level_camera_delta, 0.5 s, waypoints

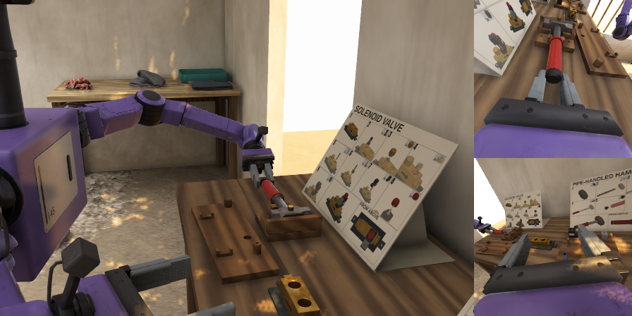R -42 299 417, 84 7 53, 53 3 -85, 94. L 80 469 1175, 18 39 -90, -98 0 -20, 30. Base. Camera 1329, 0 32 95, 100 0 0

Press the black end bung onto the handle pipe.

R498498500500500499500 L500500502500500500520 B500500501
